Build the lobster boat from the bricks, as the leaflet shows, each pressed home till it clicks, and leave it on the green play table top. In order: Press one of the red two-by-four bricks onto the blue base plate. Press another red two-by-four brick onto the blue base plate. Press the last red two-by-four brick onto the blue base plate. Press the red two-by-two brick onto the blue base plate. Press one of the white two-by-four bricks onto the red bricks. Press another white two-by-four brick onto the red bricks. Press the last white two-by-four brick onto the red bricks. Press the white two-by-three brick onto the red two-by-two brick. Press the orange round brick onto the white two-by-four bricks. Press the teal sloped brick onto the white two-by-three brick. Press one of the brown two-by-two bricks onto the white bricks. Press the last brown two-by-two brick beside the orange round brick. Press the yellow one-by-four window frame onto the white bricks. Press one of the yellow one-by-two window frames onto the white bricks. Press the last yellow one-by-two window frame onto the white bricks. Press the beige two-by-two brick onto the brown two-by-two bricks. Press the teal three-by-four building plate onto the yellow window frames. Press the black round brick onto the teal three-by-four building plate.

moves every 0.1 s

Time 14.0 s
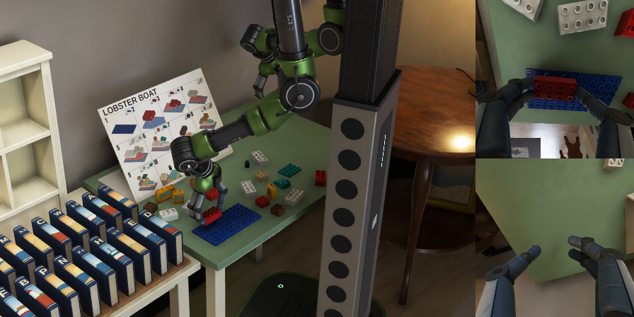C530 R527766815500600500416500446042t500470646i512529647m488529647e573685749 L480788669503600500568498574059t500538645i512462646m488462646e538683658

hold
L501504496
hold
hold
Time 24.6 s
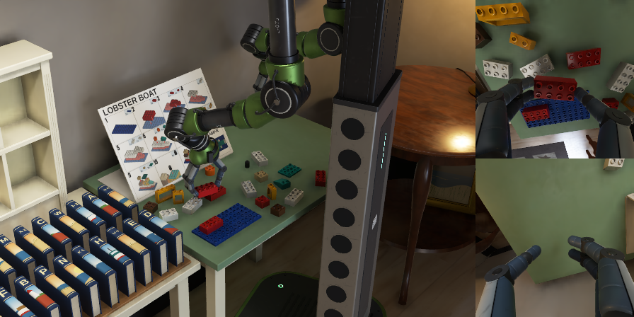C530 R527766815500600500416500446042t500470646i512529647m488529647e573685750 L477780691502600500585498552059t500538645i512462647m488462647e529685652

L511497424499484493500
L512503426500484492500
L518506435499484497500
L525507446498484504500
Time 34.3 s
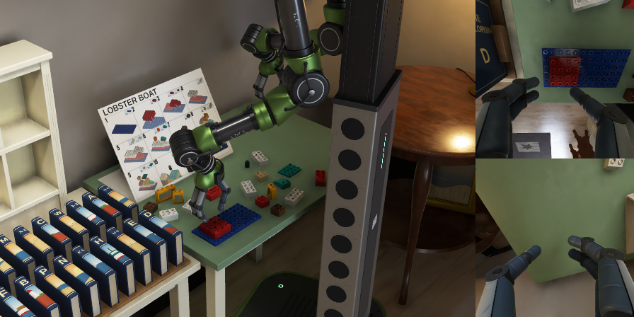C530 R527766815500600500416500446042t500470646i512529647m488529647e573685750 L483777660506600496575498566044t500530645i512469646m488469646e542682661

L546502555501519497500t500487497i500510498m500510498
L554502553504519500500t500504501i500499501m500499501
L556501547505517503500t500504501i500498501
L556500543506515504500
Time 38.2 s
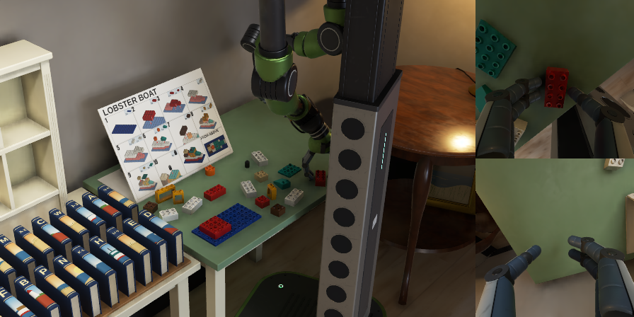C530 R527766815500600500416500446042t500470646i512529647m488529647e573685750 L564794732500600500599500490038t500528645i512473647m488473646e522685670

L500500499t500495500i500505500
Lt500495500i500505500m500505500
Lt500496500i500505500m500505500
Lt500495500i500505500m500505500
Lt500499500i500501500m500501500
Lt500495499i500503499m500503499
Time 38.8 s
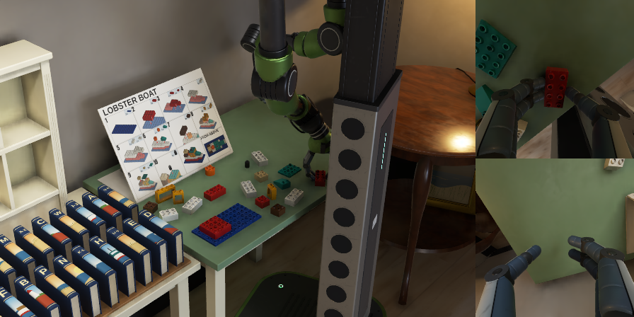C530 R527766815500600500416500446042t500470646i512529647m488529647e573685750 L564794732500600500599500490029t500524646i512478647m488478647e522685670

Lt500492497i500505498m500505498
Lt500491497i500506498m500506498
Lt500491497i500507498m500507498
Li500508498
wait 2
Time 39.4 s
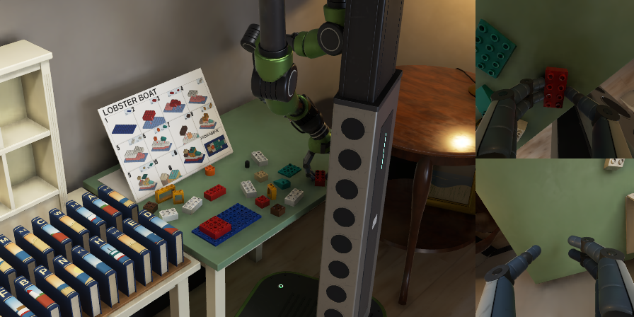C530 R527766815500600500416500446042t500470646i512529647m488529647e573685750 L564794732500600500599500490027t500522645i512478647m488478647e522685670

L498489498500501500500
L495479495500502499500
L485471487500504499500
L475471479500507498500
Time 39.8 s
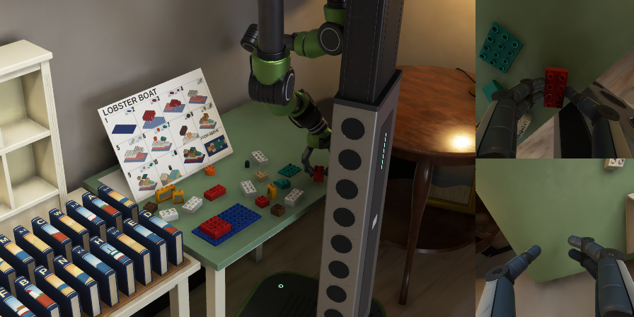C530 R527766815500600500416500446042t500470646i512529647m488529647e573685750 L562788730500600500599500487027t500522645i512478647m488478647e520685666

L462476468500510498500
L453481460500512497500
L448485453500513497500
L446486450500514498500
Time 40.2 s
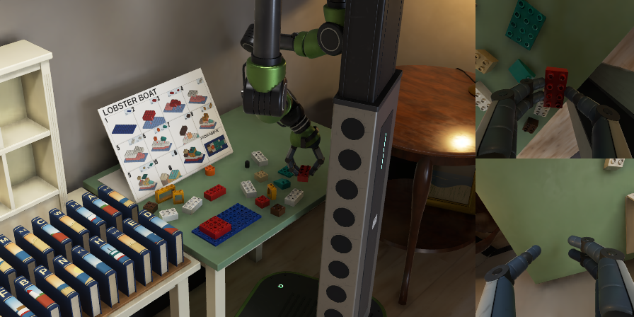C530 R527766815500600500416500446042t500470646i512529647m488529647e573685750 L548782718504600500597496475027t500522645i512478647m488478647e516685650

L447486449500514499500
L447486449500515500500
L446488449500515501500
L445491450500515503500
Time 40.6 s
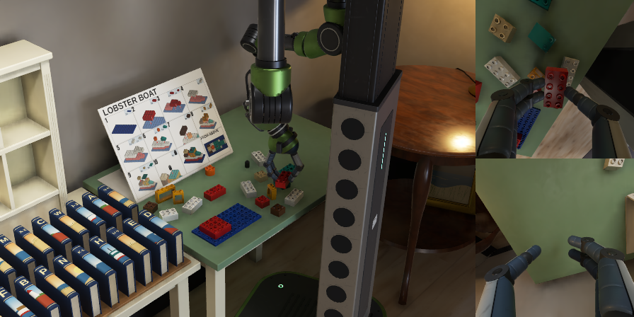C530 R527766815500600500416500446042t500470646i512529647m488529647e573685750 L531778703505600500592496461027t500522645i512478647m488478647e519683635

L445496450500516504500
L445502450501516504500
L445507450501517504500
L446509450501516504500
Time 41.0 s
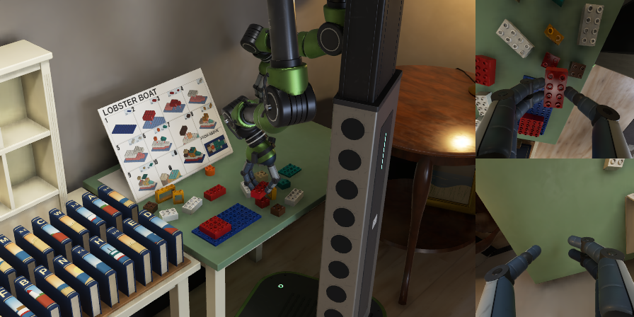C530 R527766815500600500416500446042t500470646i512529647m488529647e573685750 L514778688502600502584499446027t500522645i512478647m488478647e530680629

L450510452500516504500
L455511456500514504500
L466514465500511503500
L476516475499508503500
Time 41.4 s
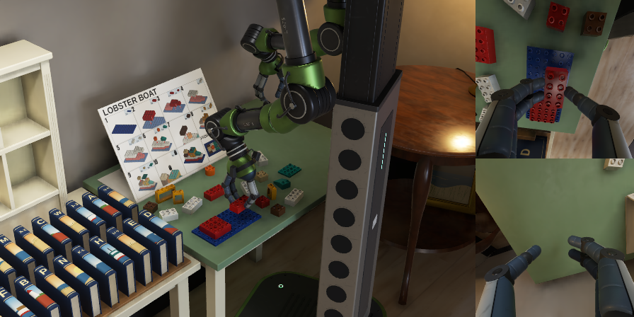C530 R527766815500600500416500446042t500470646i512529647m488529647e573685750 L501782675499600503576502435027t500522645i512478647m488478647e541680635

L486514485499505502500
hold
hold
hold
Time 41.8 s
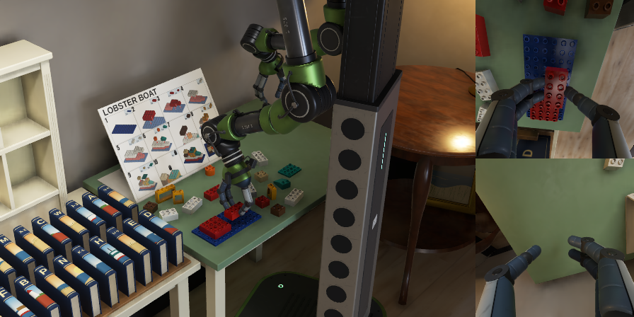C530 R527766815500600500416500446042t500470646i512529647m488529647e573685750 L498785673498600502574503432027t500522645i512478647m488478647e541680638

hold
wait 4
L501502499t500484495i500514496m500514496
L502505498501500501500t500475489i500521492m500521492
L502510498t500470486i500525490m500525490
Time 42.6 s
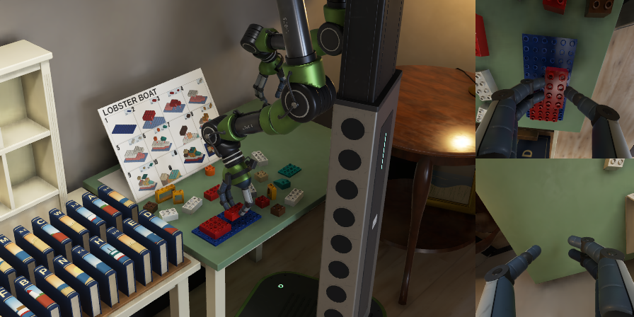C530 R527766815500600500416500446042t500470646i512529647m488529647e573685750 L498785673498600502574503432026t500522645i512479646m488479646e541680638

L502514499
L500515500t500471486
L498513500
L497509500
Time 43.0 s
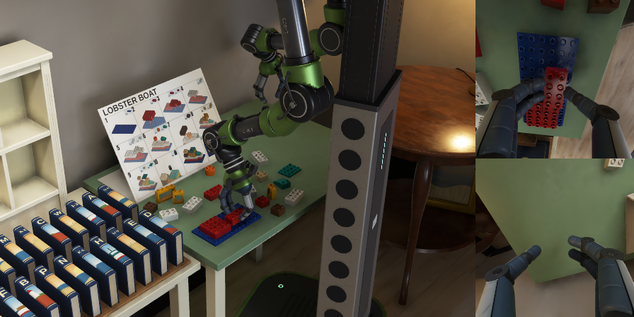C530 R527766815500600500416500446042t500470646i512529647m488529647e573685750 L499790672497600503574504432025t500521644i512479646m488479646e540681639

L498506500
L500503499
hold
hold
hold
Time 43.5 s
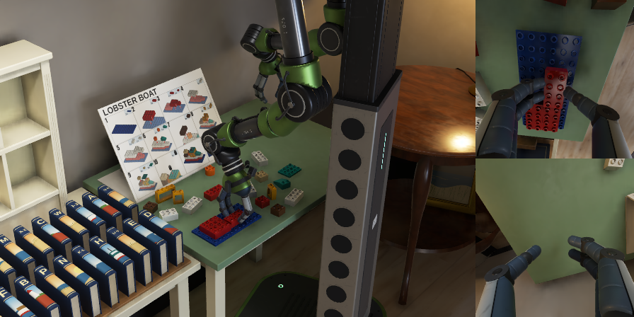C530 R527766815500600500416500446042t500470646i512529647m488529647e573685750 L498791672497600503574504432025t500521644i512479646m488479646e539681640

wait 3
L500500500
L500500500500500499500
L500501500
L500503500
L500505499
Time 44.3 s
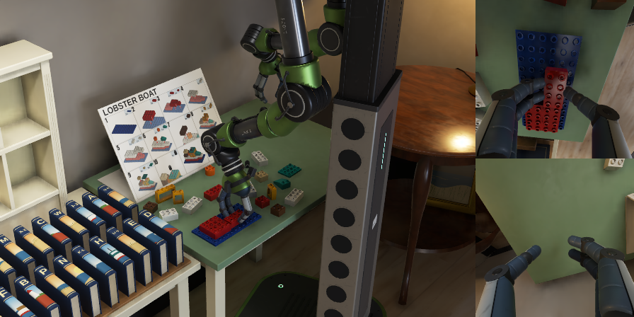C530 R527766815500600500416500446042t500470646i512529647m488529647e573685750 L498791672498600503574504432025t500521644i512479646m488479646e539682641

L500507499
L501511499
L502514498
L502514498
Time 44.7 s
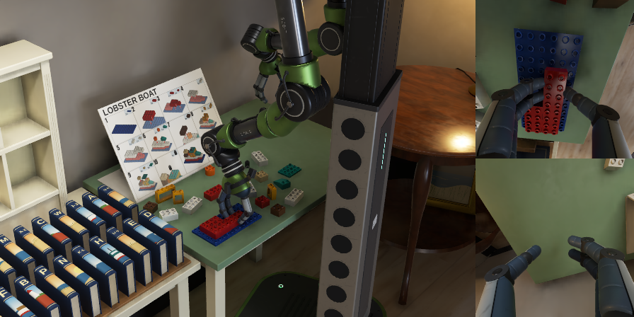C530 R527766815500600500416500446042t500470646i512529647m488529647e573685750 L498793672498600503574504432025t500520644i512479646m488478646e538682641

hold
hold
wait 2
L500504499
L500498500t500478491i500519494m500519494
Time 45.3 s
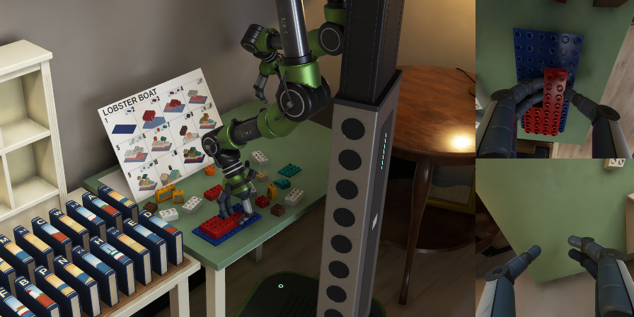C530 R527766815500600500416500446042t500470646i512529647m488529647e573685750 L498793672497600503574504432025t500520643i512478646m488478646e538682641

L499497500t500492498i500507499m500507499
L499497500t500501500i500499500m500499500
Lt500502500i500498500m500498500
Lt500502499i500497499m500497499
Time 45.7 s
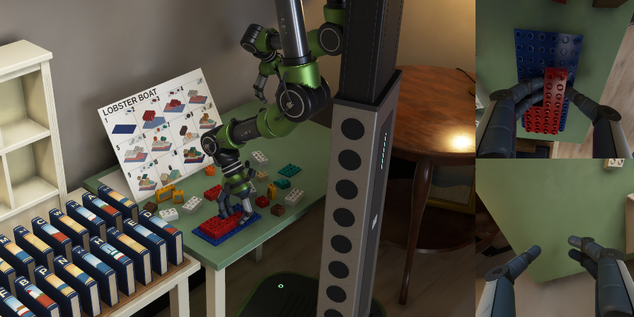C530 R527766815500600500416500446042t500470646i512529647m488529647e573685750 L498792672498600503574504432030t500523644i512476647m488476647e539682641

Lt500503500i500496500m500496500
Lt500506501i500495500m500495500
Lt500506501
Li500497500
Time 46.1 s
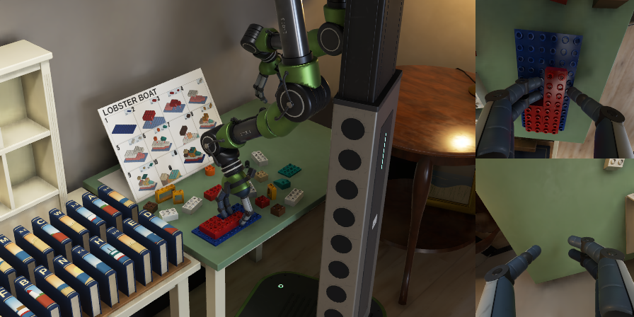C530 R527766815500600500416500446042t500470646i512529647m488529647e573685750 L498792672498600503574503432040t500529645i512471647m488471646e539682641

hold
Lt500502501
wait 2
L501485500
L501473500
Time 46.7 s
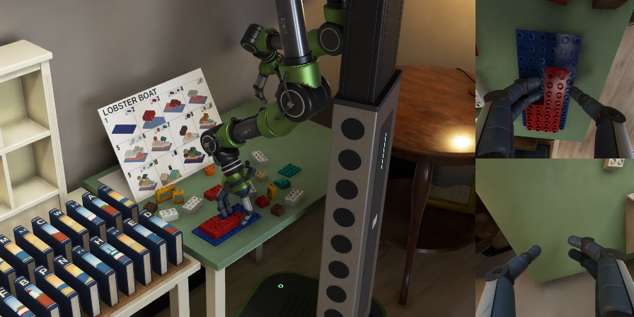C530 R527766815500600500416500446042t500470646i512529647m488529647e573685750 L498790673498600503574504432044t500531646i512470647m488471646e539682641

L501473499
hold
hold
hold
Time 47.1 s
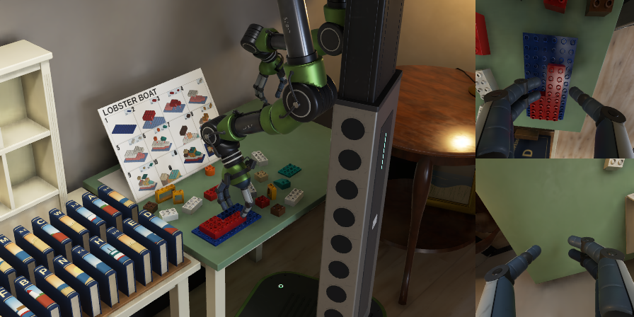C530 R527766815500600500416500446042t500470646i512529647m488529647e573685750 L498785672498600503574504432044t500531646i512470647m488471646e542680638

hold
hold
Lt500502501i500498501m500497501
Lt500513503i500487503m500487503
Lt500525503i500472503m500472503
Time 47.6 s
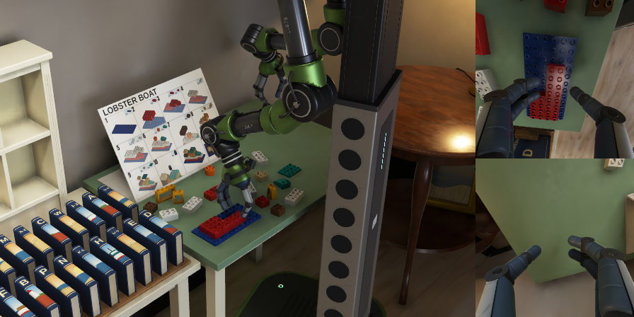C530 R527766815500600500416500446042t500470646i512529647m488529647e573685750 L498785672498600503574503432051t500535647i512467648m488467648e542680638

Lt500533501i500467501m500462500
Lt500530498i500469497m500472498
Lt500521496i500480496m500481496
hold
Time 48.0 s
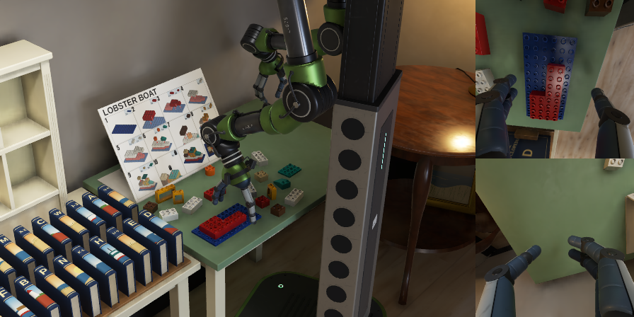C530 R527766815500600500416500446042t500470646i512529647m488529647e573685750 L498785672498600503574503432123t500571647i512430648m488431648e542680638

hold
hold
L496497510499501499500t500492500i500508500m500509500
L492494520t500488500i500512500m500512500
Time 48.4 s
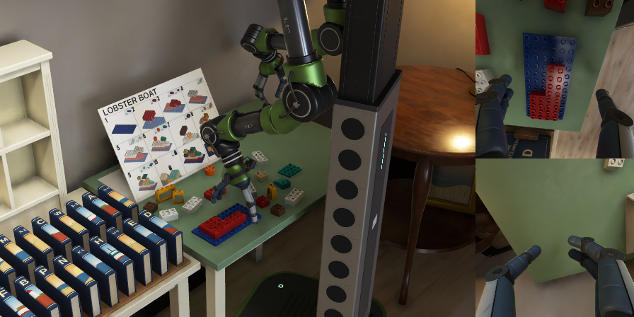C530 R527766815500600500416500446042t500470646i512529647m488529647e573685750 L498785673498600503574503432126t500573646i512428647m488429647e542680638

L485494535498501498500t500489500i500512500m500512500
L480495546498501498500t500490500i500511500m500511500
L476497554499502498500t500489500i500511500m500512500
L475499559499502499500t500489500i500511500m500512500
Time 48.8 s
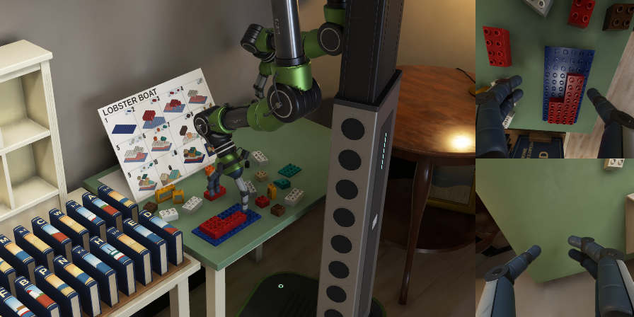C530 R527766815500600500416500446042t500470646i512529647m488529647e573685750 L492783685500600501573501431097t500558646i512444647m488445647e531684643

L476502559t500490500i500511500m500511500
L478503558t500489498i500511496m500512494
L482504550t500489494i500511492m500512490
L486506542t500488489i500513486m500513485
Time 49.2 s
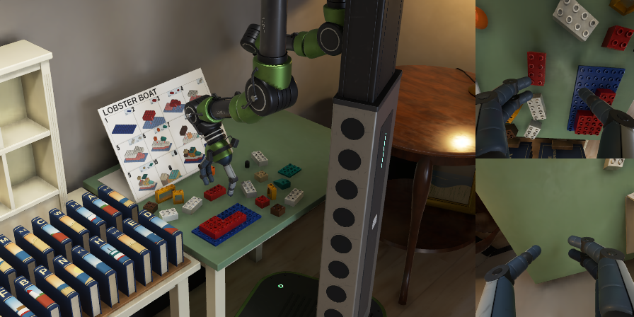C530 R527766815500600500416500446042t500470646i512529647m488529647e573685750 L485784702500600500572500430068t500544644i512459643m488461642e519686656

L490510529t500488486i500512488m500511489
L494514519t500489489i500511492m500510494
L497512509t500489494i500510497m500510498
L499508504t500490498i500509499m500506500
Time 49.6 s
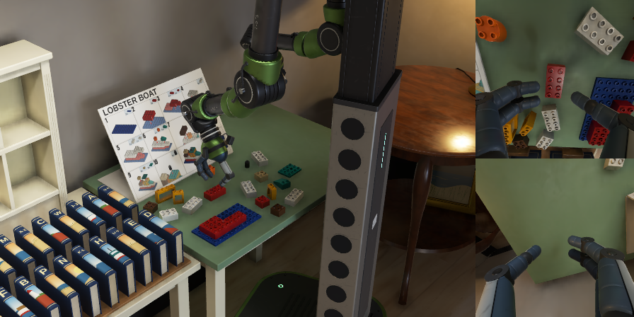C530 R527766815500600500416500446042t500470646i512529647m488529647e573685750 L482788710500600500572500430040t500530630i512473631m488474631e513685664

Lt500494499i500506499m500505499
Lt500499499i500501499m500501499
Lt500496498i500503498m500504498
Lt500498500i500501500m500501500
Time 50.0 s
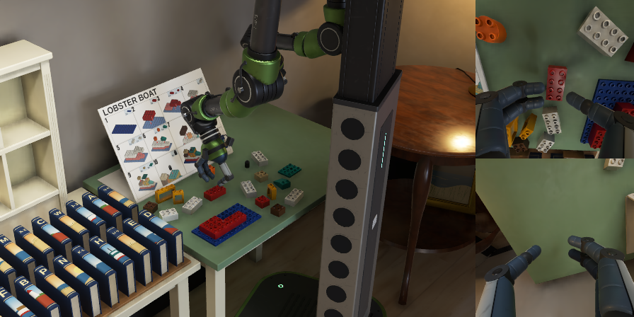C530 R527766815500600500416500446042t500470646i512529647m488529647e573685749 L482789711500600500572500430027t500523629i512479630m488479630e512685665

Lt500496499i500503500m500502500
Lt500493497i500506498m500505498
Lt500500501i500500501m500500501
Li500498501
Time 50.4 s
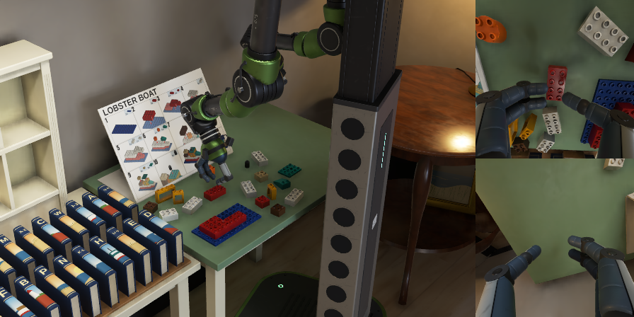C530 R527766815500600500416500446042t500470646i512529647m488529647e573685750 L482789711500600500572500430021t500519628i512482630m488481630e512685665

hold
hold
L501504498500501500500m500499500
L501509497
L500514498
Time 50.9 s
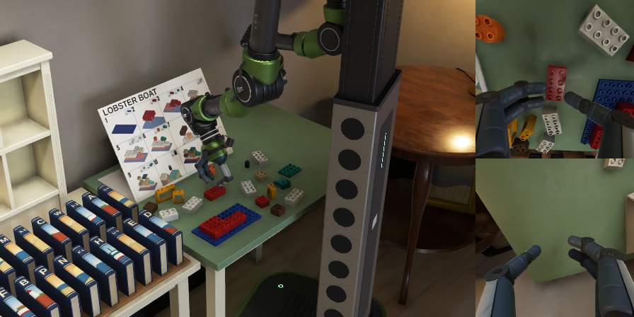C530 R527766815500600500416500446042t500470646i512529647m488529647e573685750 L482790710500600500571500430025t500522630i512479631m488479631e512685666

L500516498
L500514499
L501511499
hold
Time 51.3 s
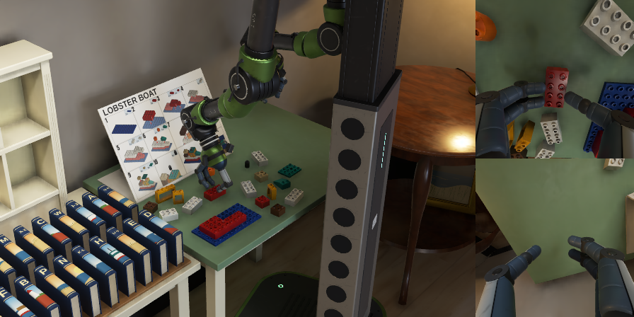C530 R527766815500600500416500446042t500470646i512529647m488529647e573685750 L482794710500600500571500430026t500522630i512479631m488479631e510685668

hold
hold
Lt500496500i500504500m500505500
Lt500495500i500505500
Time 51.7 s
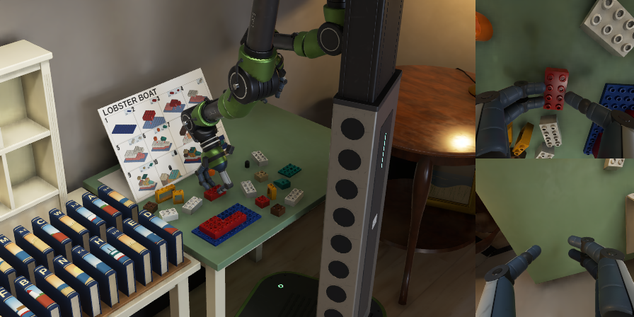C530 R527766815500600500416500446042t500470646i512529647m488529647e573685749 L482795710500600500571500430024t500521630i512480631m488480631e509685669

Lt500495500i500505500m500505500
Lt500499499i500501499m500501499
Lt500497498i500502498m500502498
Lt500495497i500504498m500504498
Lt500493497i500505498m500505498
hold
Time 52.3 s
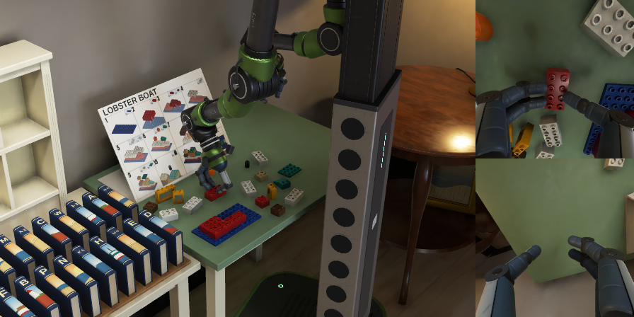C530 R527766815500600500416500446042t500470646i512529647m488529647e573685750 L482795710500600500571500430021t500519630i512481631m488481631e509685669

hold
L500497500
L500494500
L501489500
L501485499
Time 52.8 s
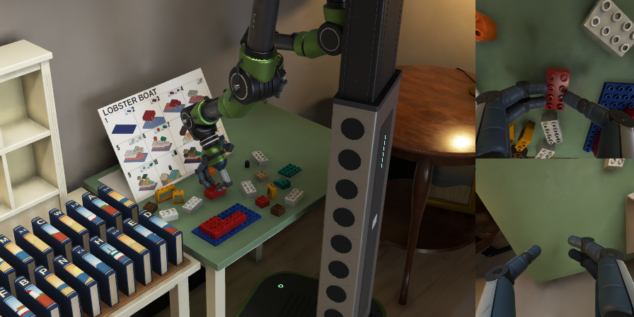C530 R527766815500600500416500446042t500470646i512529647m488529647e573685750 L482793710500600500571500430021t500519630i512481631m488481631e510685668

L502479497
L502473495
L503473490
L505477482
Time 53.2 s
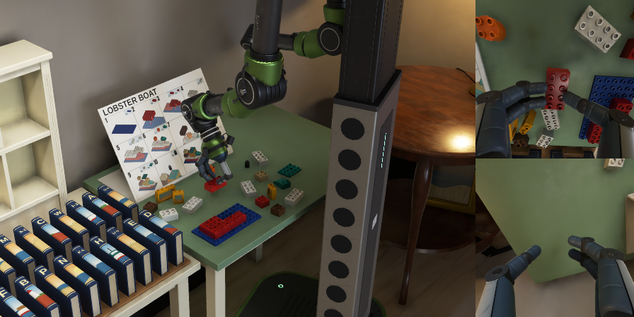C530 R527766815500600500416500446042t500470646i512529647m488529647e573685749 L482786709500600500571500430021t500519630i512481631m488481631e514685663

L508484469500499500500
L512489456
L516493445500498500500
L519496439499498500500
